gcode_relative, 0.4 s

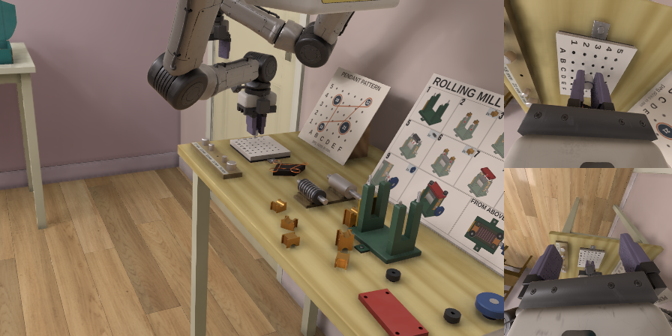R 512 -161 1019, 0 0 -100, 0 -100 0, 94. L 280 -125 862, 0 0 -100, -34 -94 0, 15. Base. Camera -666 905 1342, 62 -68 -39, -72 -69 6

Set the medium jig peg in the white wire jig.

T2 G91 G1 X-0.5 Y-21.0 Z-9.1 A0.0 B0.0 C0.0 S0.0
